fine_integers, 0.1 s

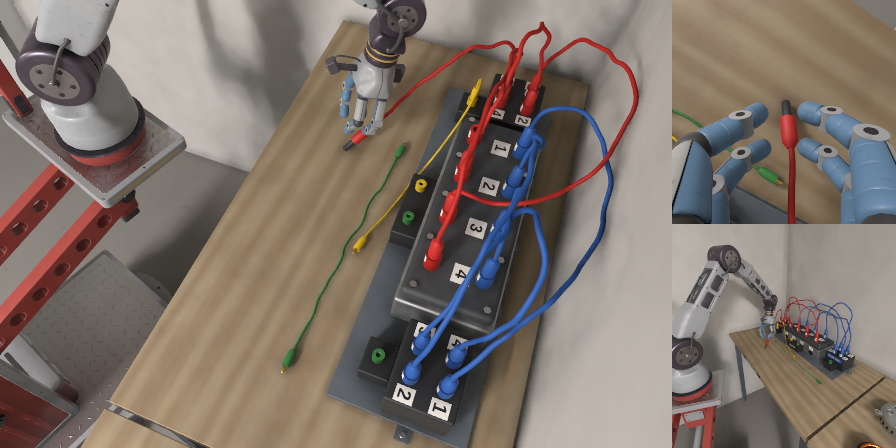R 609 -402 88, -19 15 -97, 65 76 -1, 24, tips 18 -21 146, 18 20 147, -18 20 146, -18 -20 146. Base. Camera 30 -827 852, 41 34 -85, 64 -77 1
60910,-40208,8843,-10010,-27281,-1108,2436,1842,-2054,14641,1842,1982,14655,-1842,2024,14627,-1842,-2025,14642,0,0,0

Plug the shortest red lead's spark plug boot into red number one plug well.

61483,-40133,8191,-9482,-27497,-1010,1842,1842,-1754,14591,1842,1582,14605,-1842,1623,14577,-1842,-1625,14592,-11,-3,1
